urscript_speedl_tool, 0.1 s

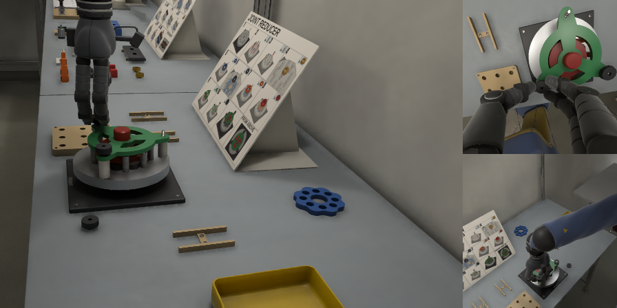R -229 329 887, -1 100 0, 5 0 -100, 16, tips 0 -19 177, 15 19 178, -15 19 178. Base. Camera 450, 3 41 91, 100 -8 0

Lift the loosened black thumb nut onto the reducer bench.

speedl(in_tool([-0.005, 0.000, -0.008, -0.01, 0.00, -1.76]), a=5)
rq_move(253)
set_thumb([0.000, 0.000, 0.000])
set_index([0.000, 0.000, 0.000])
set_middle([0.000, 0.000, 0.000])
set_base([0.000, 0.000, 0.00])
